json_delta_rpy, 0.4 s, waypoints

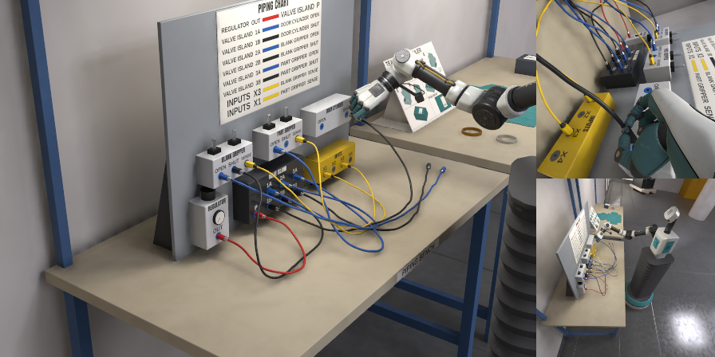R 629 -434 204, 56 -13 -82, 30 95 5, 3, tips 17 34 106, 18 58 107, 7 45 63, -10 43 55, -22 42 51. Base. Camera 149 1696 963, 31 -86 -40, -94 -34 -1

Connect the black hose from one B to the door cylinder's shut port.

{"arm": {"position": {"x": 5.9, "y": -3.6, "z": 1.8}, "rotation": {"roll": 0.8, "pitch": 3.1, "yaw": 2.4}, "grip": 0.00, "thumb": {"thumb_x": 0.1, "thumb_y": 6.9, "thumb_z": -3.6}, "index": {"index_x": 2.0, "index_y": -9.1, "index_z": -5.8}, "middle": {"middle_x": 0.1, "middle_y": -0.7, "middle_z": -0.3}, "ring": {"ring_x": -0.1, "ring_y": -0.3, "ring_z": 0.0}, "little": {"little_x": 0.5, "little_y": -0.2, "little_z": 0.2}}, "base": {"forward": 0.1, "left": -0.3, "turn_left": 0.0}}
